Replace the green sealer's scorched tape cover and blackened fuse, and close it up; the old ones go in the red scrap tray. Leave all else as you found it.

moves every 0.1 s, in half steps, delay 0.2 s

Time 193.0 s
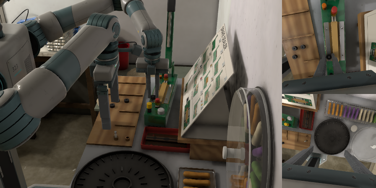C532 R472647457500600500489500401128e428598387 L506698559500600500593500464021e472612635

L498498500500644500500
L498498500502644500500e504514499
L498498500502644500500
L498498500502642500500
L498498500502642500500e503510497
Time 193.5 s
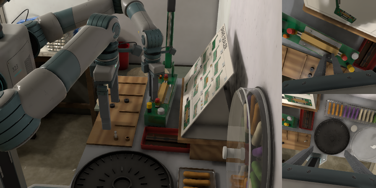C532 R472647457500600500489500401128e428598387 L506698559500600500518500402021e472615636

L498498500500642500500
L498498500500636500500
L498498500500598500500
L498498500500554500500
hold
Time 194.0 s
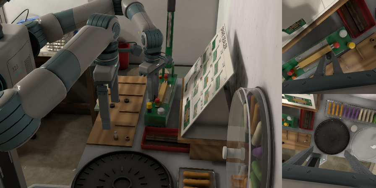C532 R472647457500600500489500401128e428598387 L506698559500600500427500431021e472618636

hold
hold
hold
L498498500500500500510
L498498500500500500509
hold
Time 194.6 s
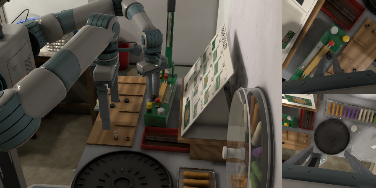C532 R472647457500600500489500401128e428598387 L506698559500600500418500443021e472618636

hold
L496498501500476500500
L496498501500432500500e501490496
L496498501500392500500
L498498500500368500500
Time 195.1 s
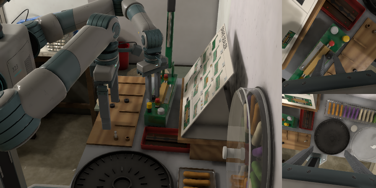C532 R472647457500600500489500401128e428598387 L506698559500600500422500438030e472618636

L498498500500360500500e502492493
L498498500500358500500
L498498500500356500500e500486494
L498498500500356498500
L498498500500356498500
